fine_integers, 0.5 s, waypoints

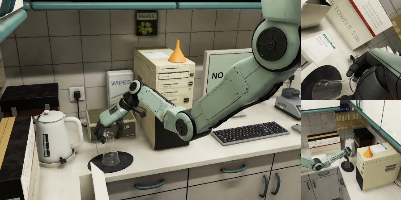R 726 -225 133, 20 -16 -97, 65 76 0, 46, tips 20 23 149, 31 89 150, 8 89 150, -14 48 79. Camera 60 656 758, 43 -82 -38, -88 -47 1
72564,-22490,13321,9952,27166,-1255,4626,1953,2327,14855,3076,8874,14984,835,8854,14989,-1373,4841,7941

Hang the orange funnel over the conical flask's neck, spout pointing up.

70909,-22909,20744,9951,27165,-1253,5382,1953,1928,14855,3076,9274,14984,835,9254,14989,-1372,4841,7955
